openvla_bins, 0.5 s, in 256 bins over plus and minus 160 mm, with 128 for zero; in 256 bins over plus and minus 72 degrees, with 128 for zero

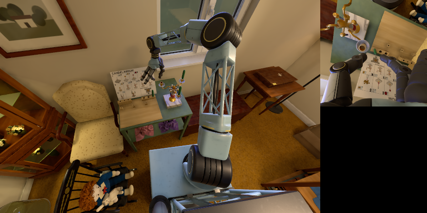R -29 -251 971, 3 67 74, -84 42 -34, 36, tips 0 -31 176, 30 124 157, 0 29 178, -30 125 157. Base. Head -7 54. Camera 1741, 0 -58 -81

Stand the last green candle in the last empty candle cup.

96 164 217 123 133 130 61 128 128 128 128 128 128 128 128 128 128 128 128 128 128 128 128 128
